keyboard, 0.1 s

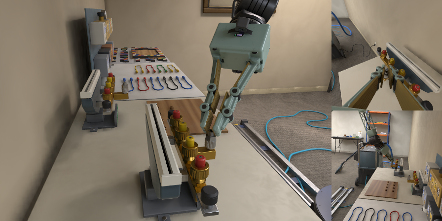R 101 214 445, -38 67 -64, -86 0 51, 12. Base. Camera 379, 0 39 92, 100 -1 0

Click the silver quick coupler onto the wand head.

> r6 x5
